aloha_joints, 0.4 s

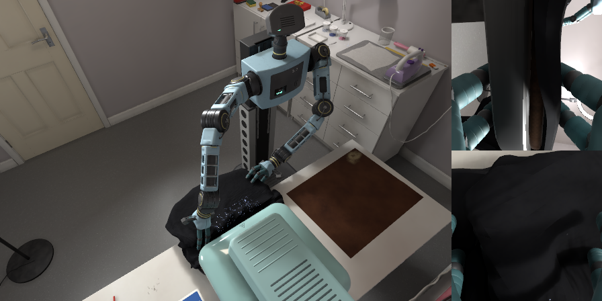R joints -65 126 -5 58 -50 40 -12, 405 -704 840, -4 -38 -93, -100 9 1, 112, tips 18 -66 131, 19 66 131, -19 65 131, -19 -66 131. L joints 46 -15 -113 56 -110 -18 -13, 296 -339 802, 9 -98 -18, 1 -18 98, 35, tips 18 25 131, 19 -26 131, -19 -26 131, -19 26 131. Torso joints 695. Camera 995 -825 1991, -59 31 -74, 53 85 -7
[0.807, -0.266, -1.975, 0.986, -1.915, -0.316, -0.226, 0.31, 0.018, 0.025, 0.131, 0.019, -0.026, 0.131, -0.019, -0.026, 0.131, -0.019, 0.026, 0.131, -1.129, 2.203, -0.093, 1.017, -0.869, 0.696, -0.218, 1.00, 0.018, -0.066, 0.131, 0.019, 0.066, 0.131, -0.019, 0.065, 0.131, -0.019, -0.066, 0.131, 0.695]

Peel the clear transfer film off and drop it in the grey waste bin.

[0.754, -0.238, -1.919, 1.037, -1.889, -0.268, -0.340, 0.18, 0.018, 0.000, 0.121, 0.019, 0.009, 0.114, -0.019, 0.010, 0.114, -0.019, -0.010, 0.114, -1.073, 2.193, -0.153, 1.078, -0.896, 0.673, -0.198, 1.00, 0.018, -0.066, 0.132, 0.019, 0.066, 0.131, -0.019, 0.065, 0.132, -0.019, -0.060, 0.133, 0.695]
